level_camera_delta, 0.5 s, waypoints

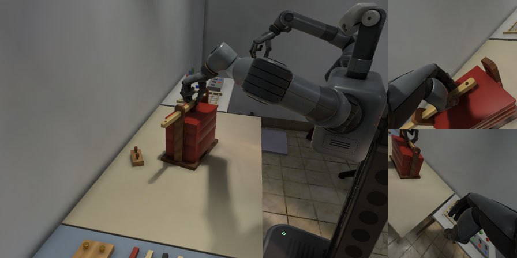R 357 330 1474, 1 100 0, -100 1 -2, 30, tips 16 23 123, 26 70 124, 6 70 124, -13 40 66. L 14 405 1021, -2 100 1, 90 3 -43, 11, tips 17 -33 123, 25 -61 124, 6 -61 124, -13 -41 58. Base. Camera 636, 2 46 89, 100 -4 0

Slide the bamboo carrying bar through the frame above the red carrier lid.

R500500500500500500499t500500500i500500500r500501500 L517499537501500501489t501489497i499506498m500505497r500499498 B500500500
